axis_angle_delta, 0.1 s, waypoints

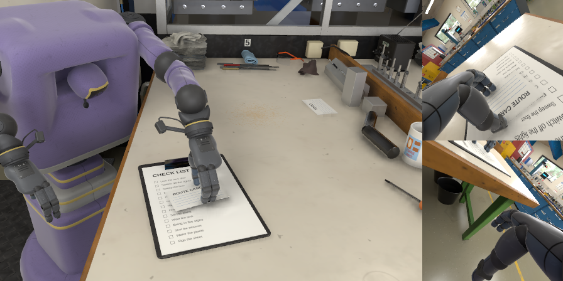R 453 -275 799, -1 0 -100, 100 0 -1, 83, tips 17 -11 104, 26 92 107, 7 92 107. L 745 -27 869, 5 -2 -100, -92 39 -6, 54, tips 16 -7 106, 26 -76 107, 7 -76 107. Camera 1205 -492 1361, -59 64 -49, 72 69 1

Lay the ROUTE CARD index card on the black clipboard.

right position: 0.0 -0.1 -0.1; rotation: -0.13 -0.99 0.08 0.4
left position: -0.1 0.1 0.1; rotation: -0.91 -0.39 -0.12 0.1; gripper: 4.0; thumb: 0.1 -0.5 0.0; index: 0.0 0.5 0.0; middle: 0.0 0.1 0.0
